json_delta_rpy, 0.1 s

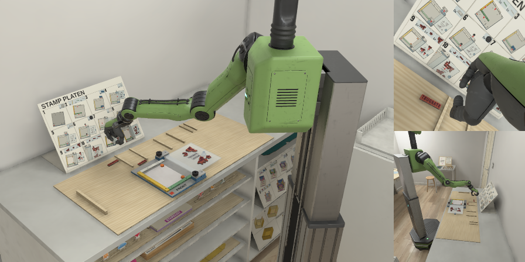R 572 -484 97, -3 -5 -100, 71 -70 2, 8, tips 17 30 106, 18 64 108, 6 43 74, -10 41 66. Base. Camera 362 1159 1067, -7 -87 -49, -100 7 2

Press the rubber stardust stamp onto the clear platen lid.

{"arm": {"grip": 0.09}}
